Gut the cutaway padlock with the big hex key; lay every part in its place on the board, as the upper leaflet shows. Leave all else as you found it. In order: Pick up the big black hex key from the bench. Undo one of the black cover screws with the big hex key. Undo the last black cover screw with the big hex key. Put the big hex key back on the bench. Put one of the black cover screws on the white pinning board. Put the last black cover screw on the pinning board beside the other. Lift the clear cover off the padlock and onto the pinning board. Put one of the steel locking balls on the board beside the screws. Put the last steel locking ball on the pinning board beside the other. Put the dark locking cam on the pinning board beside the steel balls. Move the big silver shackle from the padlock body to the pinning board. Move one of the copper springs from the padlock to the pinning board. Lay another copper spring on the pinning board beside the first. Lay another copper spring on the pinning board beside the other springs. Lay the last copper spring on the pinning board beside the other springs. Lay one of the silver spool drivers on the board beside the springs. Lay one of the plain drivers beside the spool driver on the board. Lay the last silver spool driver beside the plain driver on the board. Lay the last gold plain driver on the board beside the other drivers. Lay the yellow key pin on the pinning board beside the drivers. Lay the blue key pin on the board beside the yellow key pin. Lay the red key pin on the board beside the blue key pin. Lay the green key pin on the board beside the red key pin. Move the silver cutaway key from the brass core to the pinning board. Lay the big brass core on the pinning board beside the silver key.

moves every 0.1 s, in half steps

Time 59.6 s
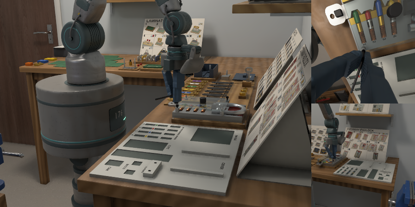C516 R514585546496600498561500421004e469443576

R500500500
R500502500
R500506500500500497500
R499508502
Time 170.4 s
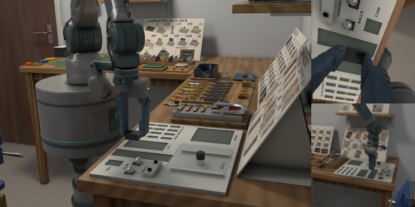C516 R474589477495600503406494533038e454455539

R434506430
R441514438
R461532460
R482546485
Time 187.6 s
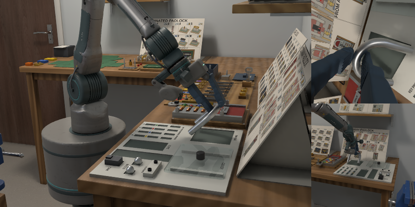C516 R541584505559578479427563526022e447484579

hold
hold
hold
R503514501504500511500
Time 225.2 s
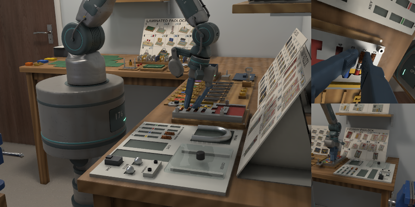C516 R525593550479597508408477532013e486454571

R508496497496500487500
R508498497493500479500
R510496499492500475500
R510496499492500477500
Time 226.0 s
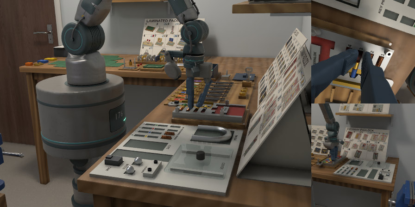C516 R529593549498600501406497533013e481450573

hold
hold
R476496510506500519500
R457494517512500534500
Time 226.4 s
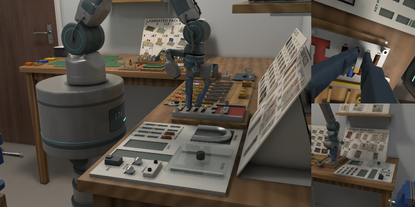C516 R525593550489599504406488533013e481451573

R466504512510500528500
R479514507505500515500
R491516503
R499510503501500502500
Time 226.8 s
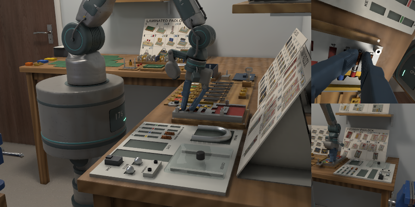C516 R522595551479597508408477532013e486454571

R506502500
R508502499
hold
hold
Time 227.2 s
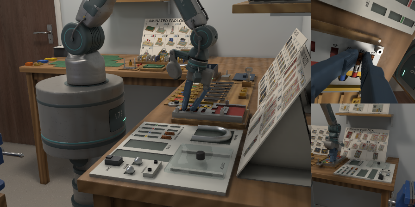C516 R523595551477597508408476532013e487455571

hold
R504498499
R504496499
R500494500
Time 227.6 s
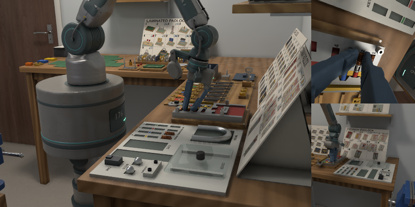C516 R523595551478597508408476532013e487455571

R501490502
R503490501
R502492499
R504492499
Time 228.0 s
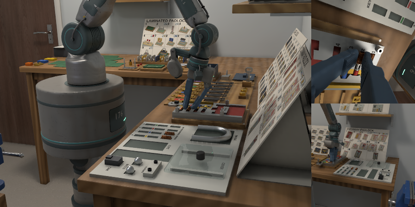C516 R524594551478597508408477532013e486454571

R506492498
R508496497499500498500
R508498497498500494500
R509500497493500485500
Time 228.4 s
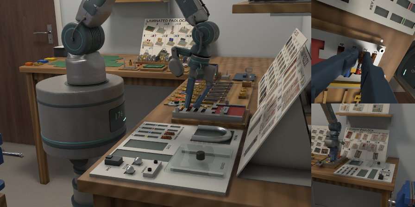C516 R526593550481598507408480532013e486454571

R509500497490500478500
R509502497492500475500
R508502497493500479500
R506502498496500487500
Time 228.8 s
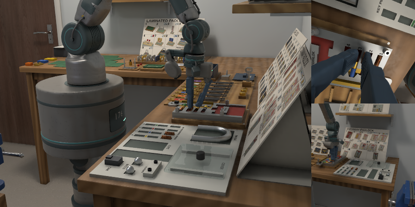C516 R528592549496600501406496533013e481450573

R504502499
hold
R500502500
hold
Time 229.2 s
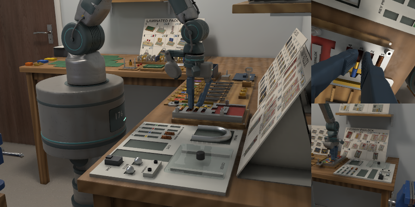C516 R529592549497600501406497533013e480450573

hold
R498500501500500500523
R498498501
R498494501500506500500
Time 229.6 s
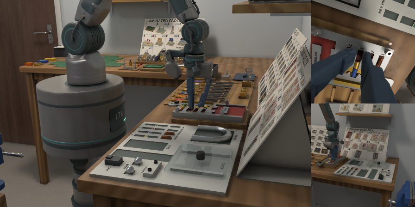C516 R529592549497600501406497533027e480450573

R496488506502536506500
R496484512506570511500
R498490514507592510500
R497496514507604507500
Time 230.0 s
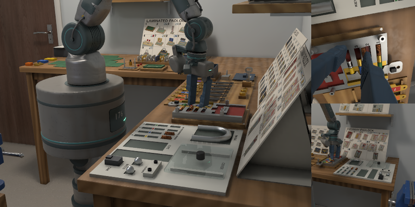C516 R528590551493599508438490578036e480450573

R497498514508608506500
R498498513509610504500
R499500513511610500500
R500500512511600498500
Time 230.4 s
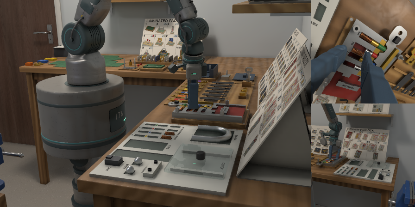C516 R528591554502598517515483597036e479450571

R500498508506562500500
R501496504502522500500
R499498503
hold
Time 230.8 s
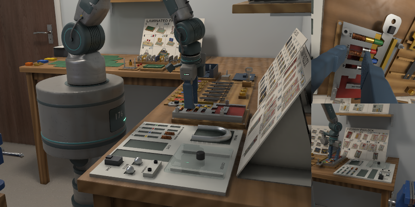C516 R529591554506598518533481592036e477449571

hold
hold
R499510503
R499522503
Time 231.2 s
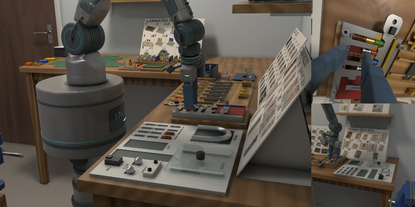C516 R529592554506598518533481592036e478449570

R499516503
hold
R497498503
hold
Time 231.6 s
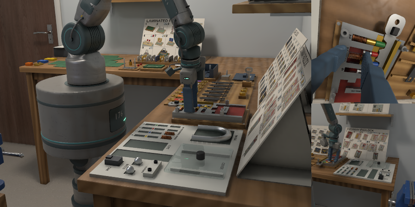C516 R528594555506598518533481593036e479451570

R498498501500500500486
hold
hold
hold
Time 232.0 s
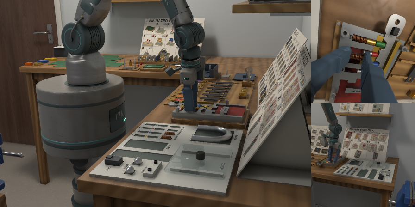C516 R528594554506598518533481593027e479451570

hold
hold
R499498503500500500494
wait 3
R498480501
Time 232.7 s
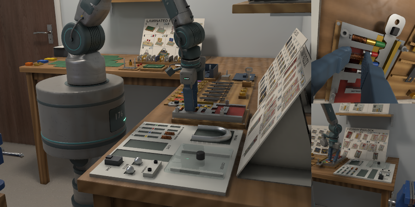C516 R528594555505598519533481592026e479451570

R498466501
R498472501
hold
hold
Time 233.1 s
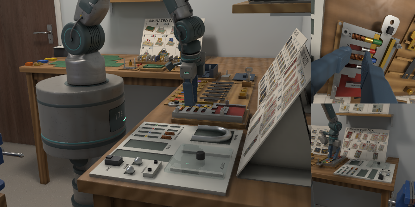C516 R529589554505598518533481592026e476448571

R499498503
R495498498500494500500
R479498475499464498500
R463498451497432499500
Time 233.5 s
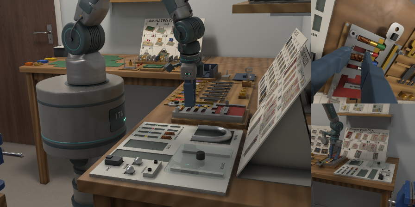C516 R526589551503598519515481597026e476449570

R456498438496418501500
R454500435496414502500
R454500437496414500500
R455498436496414499500
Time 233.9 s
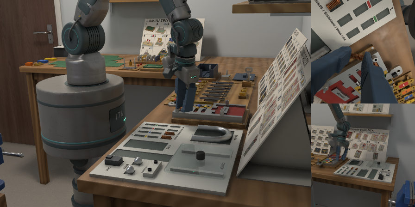C516 R516590537492598516453482586026e475450564

R455498436496414500500
R457500438496416499500
R461506445496420499500
R469516453496430498500
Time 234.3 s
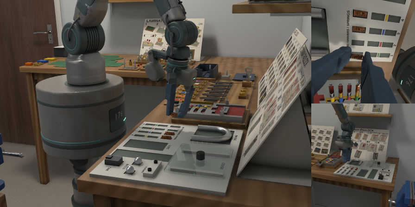C516 R508591524487599508411485544026e473451559

R479534471497458499500
R490546487
R495532498498498501500
hold
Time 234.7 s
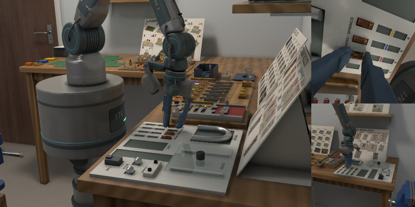C516 R506599520486599505407485532026e476455555

R499498503
hold
R501500502
R499508503
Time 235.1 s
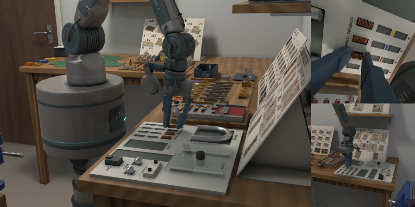C516 R506599521486599505407485532026e476455555

R497516503
R497512503
hold
hold
R499498503500500500515
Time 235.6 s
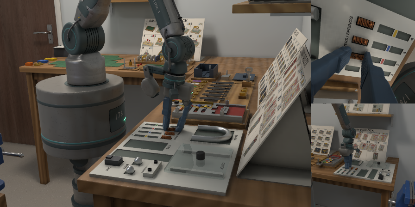C516 R505601521486599505407485533026e477457553

R501498502500500500505
hold
R503500501
hold
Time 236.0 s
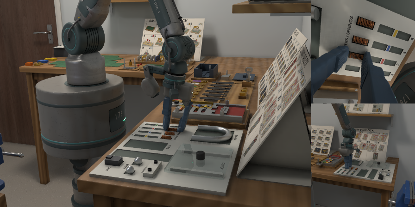C516 R506601521486599505407485533032e477457553

hold
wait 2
R497496503
R497484503
R497474503
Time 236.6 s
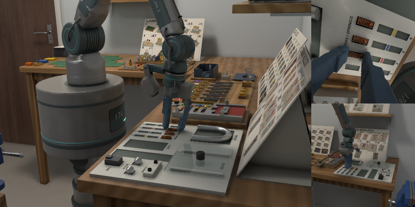C516 R505600521486599505407485532032e477456554

R499478503
hold
hold
hold
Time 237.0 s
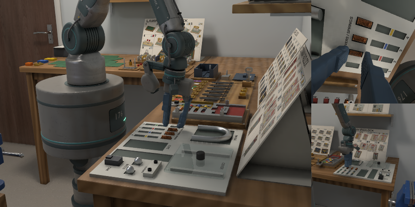C516 R505598521486599505407485533032e475455555

R498464507500500500481
R501434516
R512444549499500503500
R523474581502500506500
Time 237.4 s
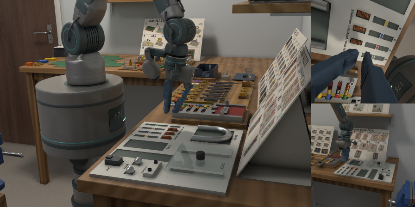C516 R507588528485599505407484533013e472450562

R530490593503500508500
R530496595504500507500
R528498596504500507500
R524502591504500507500
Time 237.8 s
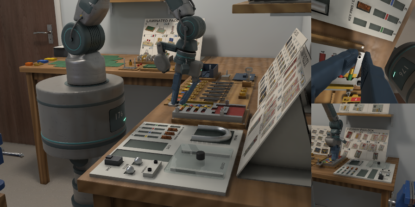C516 R514588548479598507408478532013e476448571

R517518562
R508532531
R501526510
hold
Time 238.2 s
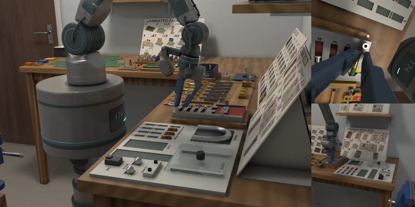C516 R516593554478597508408477532013e482451573

hold
hold
R498506501
R497514499
